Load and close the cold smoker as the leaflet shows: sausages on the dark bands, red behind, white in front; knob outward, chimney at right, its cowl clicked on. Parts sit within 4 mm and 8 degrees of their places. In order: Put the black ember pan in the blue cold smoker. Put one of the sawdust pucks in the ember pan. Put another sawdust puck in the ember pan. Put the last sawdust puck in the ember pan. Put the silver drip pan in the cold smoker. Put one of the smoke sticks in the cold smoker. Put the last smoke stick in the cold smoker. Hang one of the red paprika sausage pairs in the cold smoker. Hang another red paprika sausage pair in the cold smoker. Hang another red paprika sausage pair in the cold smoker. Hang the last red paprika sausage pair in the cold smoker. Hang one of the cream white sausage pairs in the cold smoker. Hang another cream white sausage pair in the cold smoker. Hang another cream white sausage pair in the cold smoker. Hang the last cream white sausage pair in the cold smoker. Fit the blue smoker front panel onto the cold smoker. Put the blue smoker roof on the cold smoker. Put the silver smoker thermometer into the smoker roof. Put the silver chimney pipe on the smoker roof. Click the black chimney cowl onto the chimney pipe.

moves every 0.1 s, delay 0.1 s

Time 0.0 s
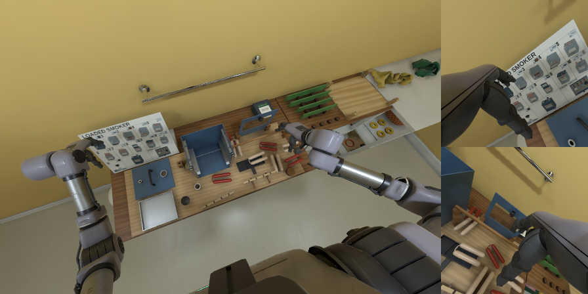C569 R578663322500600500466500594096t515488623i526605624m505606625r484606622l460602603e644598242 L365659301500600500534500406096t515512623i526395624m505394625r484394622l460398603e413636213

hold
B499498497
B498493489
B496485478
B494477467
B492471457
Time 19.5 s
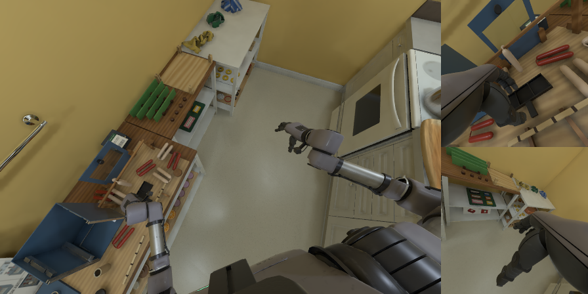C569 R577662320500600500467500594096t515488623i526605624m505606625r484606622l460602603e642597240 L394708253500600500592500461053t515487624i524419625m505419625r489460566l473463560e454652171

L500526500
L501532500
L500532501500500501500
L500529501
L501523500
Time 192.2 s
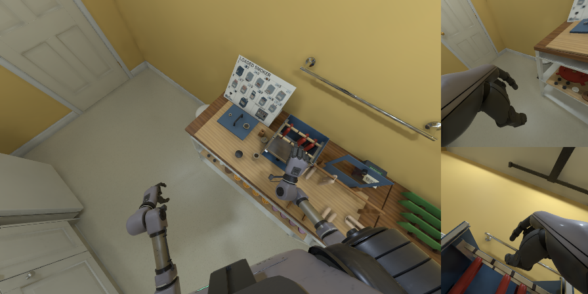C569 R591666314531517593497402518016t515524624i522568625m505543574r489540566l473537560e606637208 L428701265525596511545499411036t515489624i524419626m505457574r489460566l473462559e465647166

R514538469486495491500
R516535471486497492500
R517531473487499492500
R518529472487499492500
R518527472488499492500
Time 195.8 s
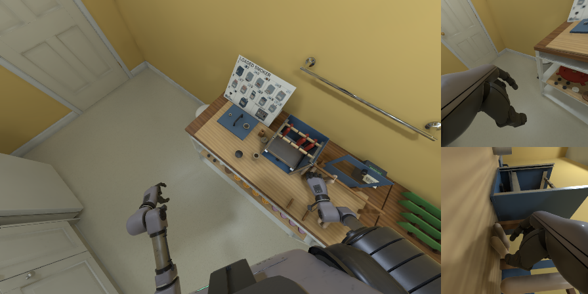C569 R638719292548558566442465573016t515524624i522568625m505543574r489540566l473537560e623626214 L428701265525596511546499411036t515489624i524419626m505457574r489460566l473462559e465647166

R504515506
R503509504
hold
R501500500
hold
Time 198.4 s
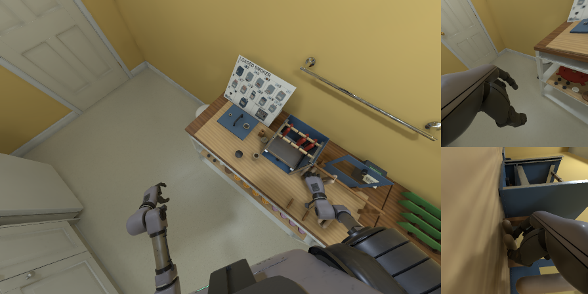C569 R639723293552559562447465578004t514535623i522564625m505544566r488541558l473538553e620628214 L428701265525596511545499411036t515489624i524419626m505457574r489460566l473462559e465647166

R492497494500511500500
R492497494500512500500
R493497494500512499500m500501498r500501499l500501499
R492497494501513499500
R492497494501513500500
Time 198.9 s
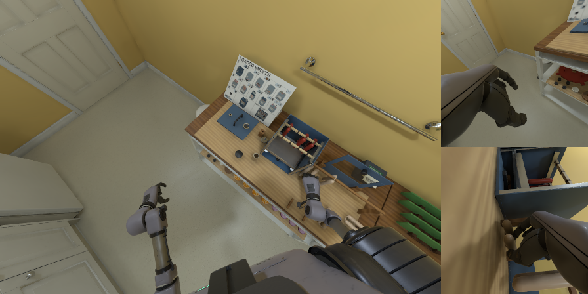C569 R635721290565558549466465587004t514535623i522564625m505544563r488542556l472540551e616630207 L428701265525596511546499411036t515489624i524419626m505457574r489460566l473462559e465647166

R492497495501512500500
R492497495500512500500
R491498494500512500500
R488498491500513501500
R482498489500514502500
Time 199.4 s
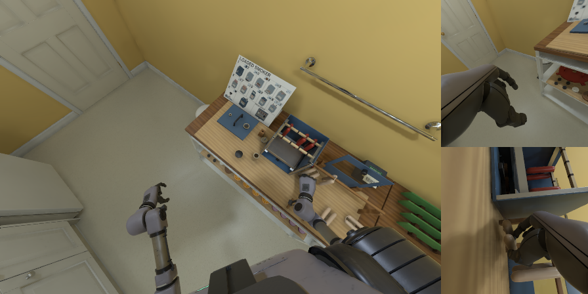C569 R631720285574560532487465593004t514535623i522564625m505545562r488542556l472540551e608634201 L428701265525596511546499411036t515489624i524419626m505457574r489460566l473462559e465647166

R478499486500515503500
R476499485500516503500
R476499485500515503500
R475499485499515504500
R475500485499515504500
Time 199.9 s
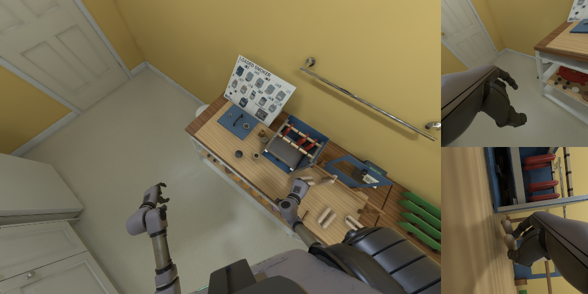C569 R620720277576564513513466593004t514535623i522564625m505545562r488542556l472540551e597637195 L428701265525596511546499411036t515489624i524419626m505457574r489460566l473462559e465647166

R475500485500516504500
R477502486500514504500
R482506488500512503500t504512496i499486495r500501499l500501499
R488510492499508502500
R495512497500504501500
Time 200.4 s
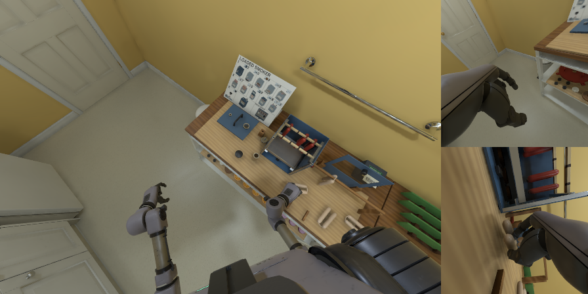C569 R608722269571570493539469587004t515535623i522564625m505545562r488543555l472540551e581642193 L428701265525596511546499411036t515489624i524419626m505457574r489460566l473462559e465647166

R500509499500501500500
hold
hold
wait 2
Rt502509498i499490497
Rt501503499i500497499
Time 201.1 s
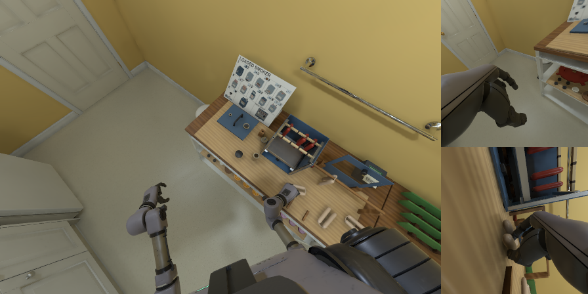C569 R608725269571570492540469586005t515534623i522564625m505545562r488543555l472541550e580643194 L428701265525596511546499411036t515489624i524419626m505457574r489460566l473462559e465647166

Rt500499500i500501500
hold
Ri500501500
Rt500499500
Rt500497500i500503500
hold
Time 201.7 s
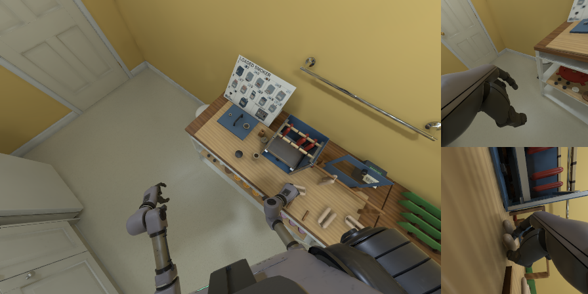C569 R608725269571570492540469586008t515532624i522566625m505545562r488543555l472541550e580643194 L428701265525596511545499411036t515489624i524419626m505457574r489460566l473462559e465647166

Rt500497500i500501500
Ri500499500
R499498500t501498500
R495487501i500499500
R490477500t500497500m500499503r500499503l500499503
R490472496i500501500m500499507r500499505l500499504
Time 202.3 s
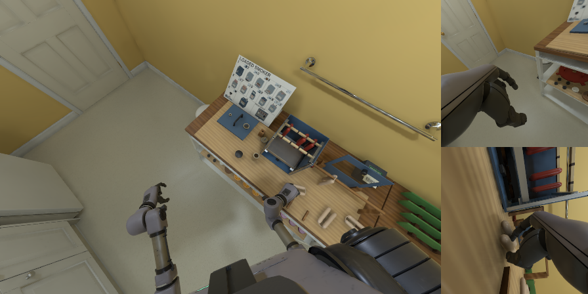C569 R606721269571570492540469586012t515528624i522567625m505544563r488543555l472540550e580641191 L428701265525596511545499411036t515489624i524419626m505457574r489460566l473462559e465647166

R493474488t500497501m500499509r500499505l500499504
R503483474r500499505l500499504
R510494464m500500504r500499505l500499504
R512499465m500500502r500499504l500499504
R509500476m500500502r500499503
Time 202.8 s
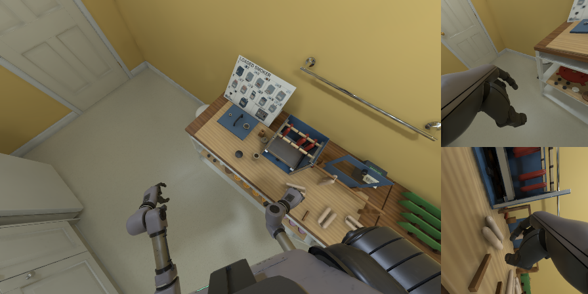C569 R607712257571570492540469586015t515525624i522568625m505543573r489541564l473539558e582633179 L428701265525596511545499411036t515489624i524419626m505457574r489460566l473462559e465647166

R504500489l500499501
hold
hold
hold
B502497495
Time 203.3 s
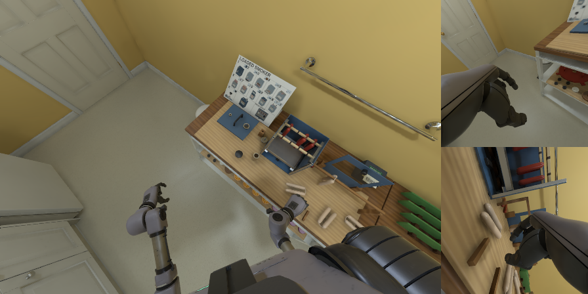C569 R608712253571570492540469586016t515525625i522568625m505543574r489540566l473537559e583632177 L428701265525596511545499411036t515489624i524419626m505457574r489460566l473462559e465647166

B509489484
B518478468
B526467453
B532459441
B537453432
